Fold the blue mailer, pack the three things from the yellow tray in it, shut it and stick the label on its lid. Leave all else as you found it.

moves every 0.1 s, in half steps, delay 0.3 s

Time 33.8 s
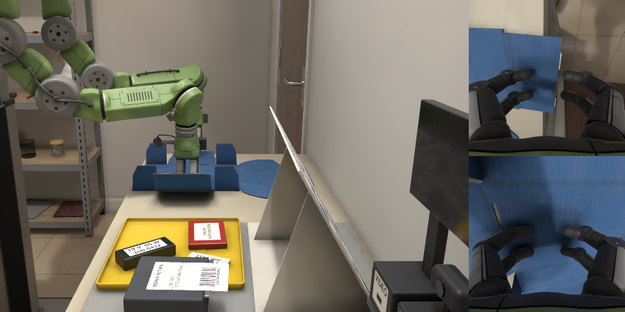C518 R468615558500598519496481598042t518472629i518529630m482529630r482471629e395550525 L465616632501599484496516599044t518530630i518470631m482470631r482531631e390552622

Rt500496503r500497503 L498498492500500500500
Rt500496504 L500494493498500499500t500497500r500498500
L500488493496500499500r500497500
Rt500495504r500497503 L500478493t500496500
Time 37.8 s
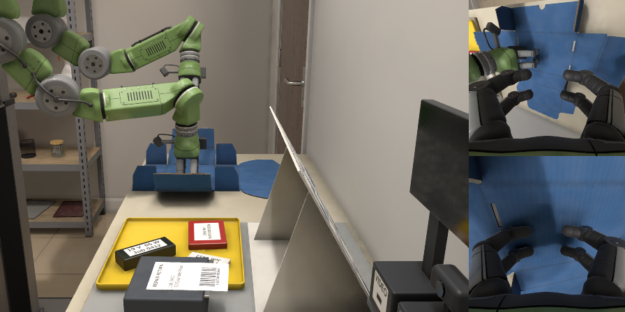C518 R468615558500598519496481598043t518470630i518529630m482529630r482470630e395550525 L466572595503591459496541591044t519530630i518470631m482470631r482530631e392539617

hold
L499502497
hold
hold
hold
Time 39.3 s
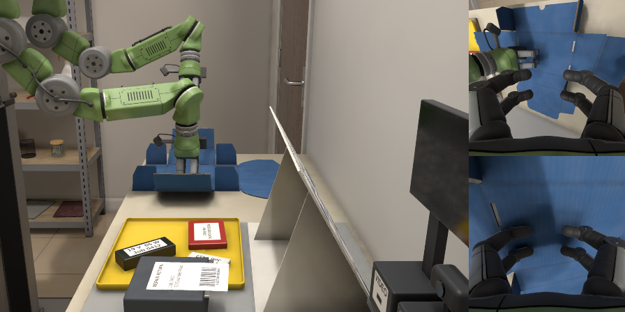C518 R468615558500598519496481598043t518470631i518529630m482529630r482470631e395550525 L466572595502591459496541591044t519530631i518470631m482470631r482530631e392539617

R525402483503500499500t500505496r500503497 L441538502520492463500t500499500i500503500m500503500r500497500
R530408479504500501500t500506496r500503498 L445538504522492462500i500504501m500504501r500496501
R534418477503508502500i500497500m500497500 L449540505524492463500t500499501i500502502m500502502r500497502
R531452482501542510500t500507499i500492500m500492500r500506500 L451542506524492463500t500497501r500497501
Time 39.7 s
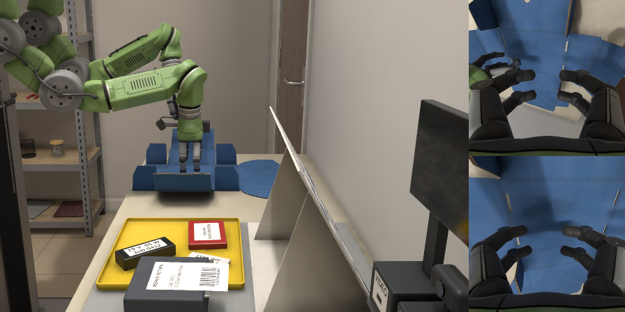C518 R471600556499598518496482598048t518465634i518529630m482529630r482467633e396547525 L458579595523593471500530595030t519523629i518478629m482478629r482523629e375548616

R526490486496580517500t500510499i500490500m500490500r500511499 L451542506524492463500t500496500
R522508488493598517500t500506500i500495500m500495500r500510500 L448542506524492463500t500495497i500509496m500509496r500491496
R520508487492602516500i500496500m500496500r500505500e517494504 L452536504522492467500t500499500i500501500m500501500r500499500e454482551
R520508487492604516500i500498500m500498500r500503500 L470520502513496477500i500499501m500499501r500501501
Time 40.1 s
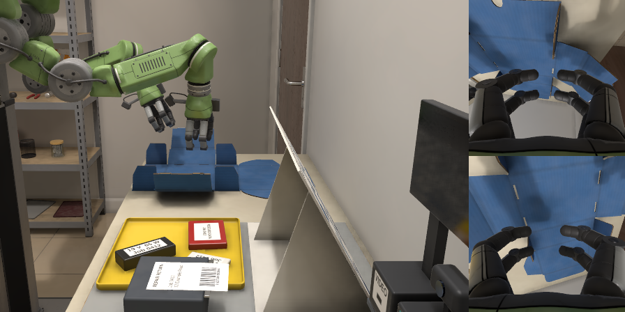C518 R478587552499598520519481596036t518473631i518525630m482525630r482472631e404540525 L447588597549586490500512599025t519521631i518480630m482481630r482519631e347551621

R522508488493602514500t500501500 L488506500r500504502
R523508487492602512500t500503500
R520510484493602510500t500501499i500497499m500497499r500503499
R520508487495602508500t500504498i500492497m500492497r500508497
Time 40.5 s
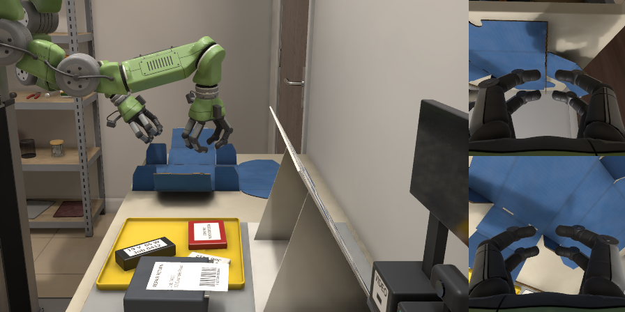C518 R483589550499599514583493556027t518477631i518520630m482520630r482480631e408537525 L440594598565576502497500600020t519519630i518483630m482483630r482517630e334548636

R518508488493604507500t500501500i500499500m500499500r500501500
R519506489493604507500t500502501i500502501m500502501r500498501e518490505 Le500498500
R519508489494602506500t500500501
R522508488495604504500
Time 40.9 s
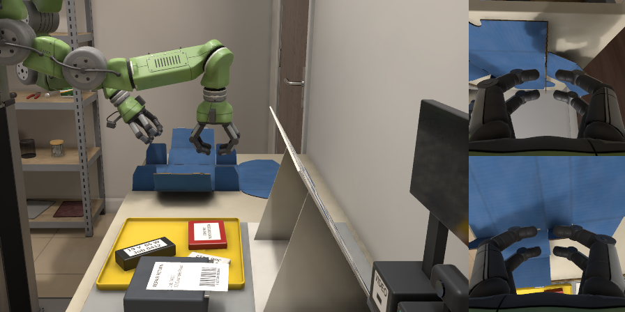C518 R489591546500600508596502472018t518481629i518515629m482515629r482485629e413532526 L440594598565576502497500600022t519519631i518481631m482481631r482519631e334547637

R522508485493604503500
R522508485494602501500
R518508488496596499500
R509504494496560499500
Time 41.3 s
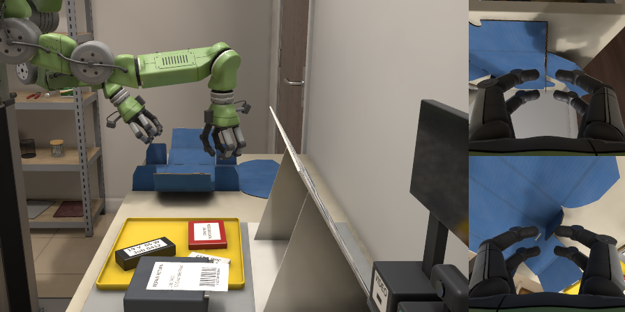C518 R493593544500600504556503417022t518481631i518519630m482519630r482481631e416530527 L440594598565576502497500600022t519519631i518481631m482481631r482519631e334547637

R501500498498520499500
hold
hold
hold
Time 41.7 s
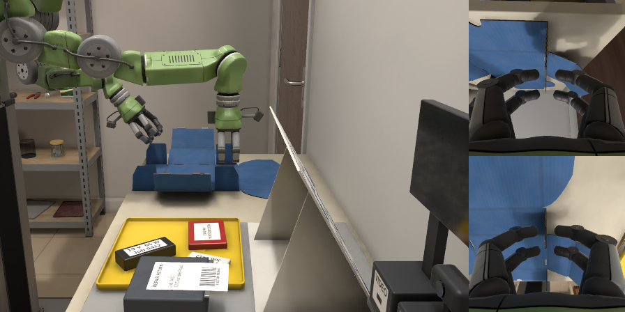C518 R497595542501600500504500400022t518481631i518519630m482519630r482481631e420526527 L440594598565576502497500600022t519519631i518481631m482481631r482519631e334547637

R498498499
R497496498 L498498499
hold
L497498501
hold
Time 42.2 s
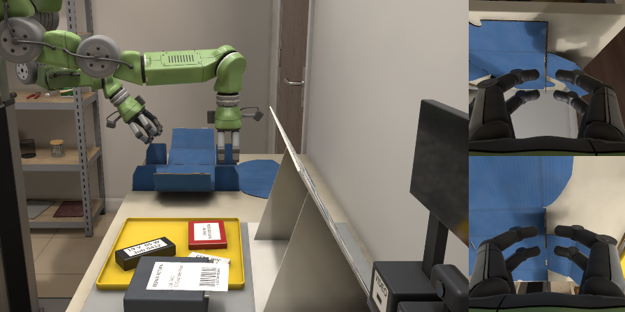C518 R497595542501600500504500400022t518481631i518519630m482519630r482481631e420526527 L440594598565576502497500600022t519519631i518481631m482481631r482519631e334547637

hold
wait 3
R499520502499500509500 L499520497502500494500
R499540502500500519500 L501540498500500488500
R499546502499500523500 L504548498500500488500
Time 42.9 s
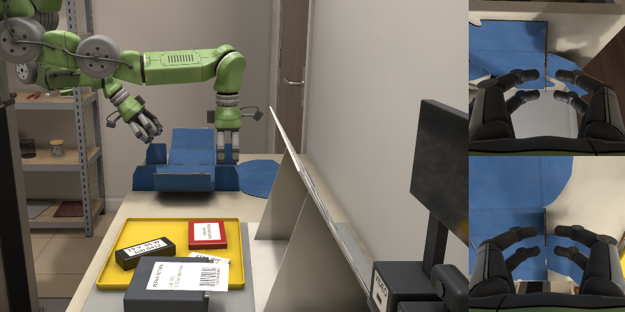C518 R496594542501600500504500400022t518481631i518519630m482519630r482481631e420526527 L440594598565576502497500600022t519519631i518481631m482481631r482519631e333547637

R499546502499500523500 L503548499500498488500
R499544502498500521500 L501544498502498487500
R496540502500500519500 L499540497500500488500
R494524501500500512500 L497528498500500493500
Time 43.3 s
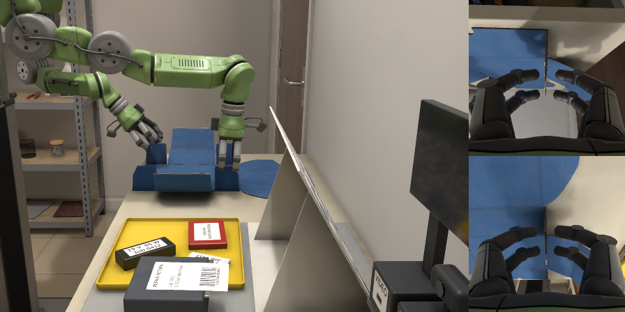C518 R496603542487599499504500400022t518481631i518519630m482519630r482481631e432522529 L441602598570571503496500600022t519519631i518481631m482481631r482519631e334548640

hold
hold
Rt500503500i500499500m500499500r500501500 Lt500497500i500501500m500501500r500499500
Rt500506500i500495500m500495500r500505500 Lt500493500i500505500m500505500r500495500
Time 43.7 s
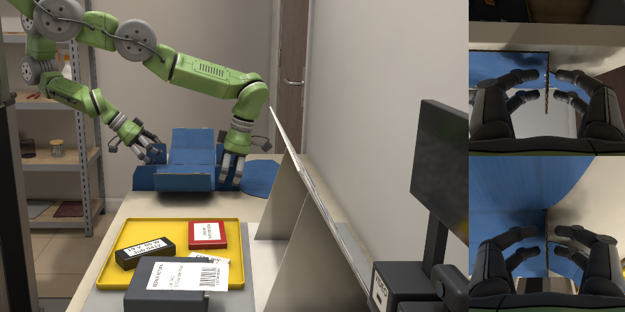C518 R496610542476597499504500400022t518481631i518519630m482519630r482481631e442517531 L442609598575566504496499600022t519519631i518481631m482481631r482519631e336549641

Rt500506500
Ri500495500m500495500r500505500 Li500505500m500505500r500495500
Rt500503500i500495500m500495500r500505500 Lt500497500i500505500m500505500r500495500
Ri500495500m500495500r500505500 Li500505500m500505500r500495500
